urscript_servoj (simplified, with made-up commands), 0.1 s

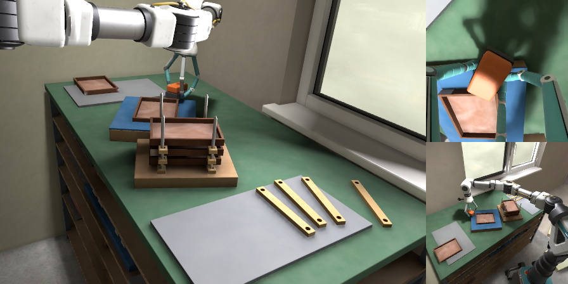R joints 85 54 -75 46 -95 96 -65, 628 -497 861, -8 8 -99, -54 -84 -2, 36, tips 0 -42 199, 5 14 194, -4 15 194. Torso joints 299. Base. Camera -606 -573 1290, 90 -4 -44, -1 -100 8
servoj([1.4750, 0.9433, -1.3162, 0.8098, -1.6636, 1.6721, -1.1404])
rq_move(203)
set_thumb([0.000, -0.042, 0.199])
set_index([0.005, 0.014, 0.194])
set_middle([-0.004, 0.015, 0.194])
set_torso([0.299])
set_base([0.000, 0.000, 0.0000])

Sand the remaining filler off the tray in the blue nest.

servoj([1.4622, 0.9754, -1.3125, 0.8798, -1.6554, 1.6698, -1.1035])
rq_move(225)
set_thumb([0.000, -0.009, 0.191])
set_index([-0.009, -0.004, 0.185])
set_middle([0.004, -0.009, 0.186])
set_base([0.000, 0.000, -0.0002])
